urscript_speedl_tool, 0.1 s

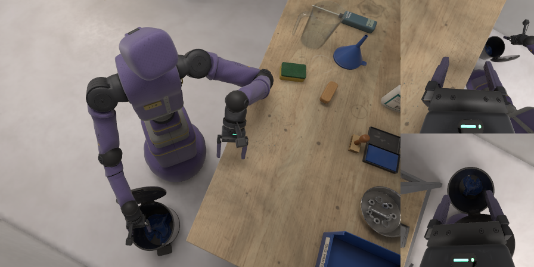R -276 1143 -13, 7 87 -48, -99 0 -14, 68. L 91 744 218, -4 74 -67, -100 0 7, 68. Camera 1723, -1 93 36, 100 1 0

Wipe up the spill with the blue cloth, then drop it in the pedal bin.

speedl(in_tool([0.000, 0.000, 0.000, 0.00, 0.00, 0.00]), a=5) # right
rq_move(0) # right
speedl(in_tool([0.000, 0.000, 0.000, 0.00, 0.00, 0.00]), a=5) # left
rq_move(2) # left
